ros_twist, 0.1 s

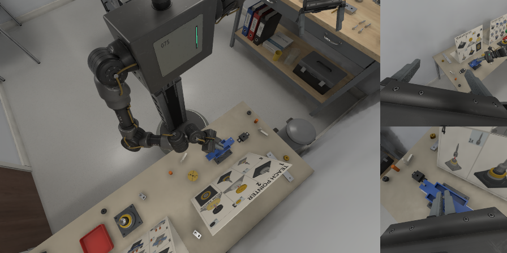R 456 -33 938, 52 46 -72, 66 -75 0, 7. L 420 448 1351, 67 -52 -53, -70 -69 -20, 110. Base. Camera 579 -297 1837, -33 22 -92, 64 77 -4

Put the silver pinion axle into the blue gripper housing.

right_twist: {linear: {x: -0.003, y: -0.004, z: -0.009}, angular: {x: 0.00, y: 0.00, z: 0.00}}
right_gripper: {position: 0.000}
left_twist: {linear: {x: 0.000, y: 0.000, z: 0.000}, angular: {x: 0.00, y: 0.00, z: 0.00}}
left_gripper: {position: 0.110}
cmd_vel: {linear: {x: 0.000, y: 0.000}, angular: {z: 0.00}}
